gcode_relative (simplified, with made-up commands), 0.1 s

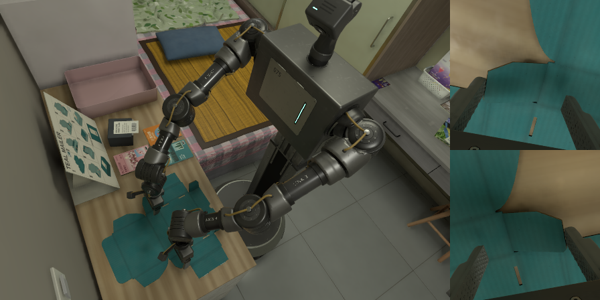R 589 -112 48, 9 -11 -99, -2 -99 11, 86. L 591 142 47, 9 11 -99, -1 -99 -11, 85. Base. Camera 750 399 1227, -41 -40 -82, -82 56 14

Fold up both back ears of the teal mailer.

T1 G91 G1 X0.0 Y-5.6 Z-5.1 A2.0 B0.0 C0.0 S84.2
T2 G91 G1 X0.5 Y5.7 Z-4.7 A-2.0 B0.1 C-0.2 S83.6
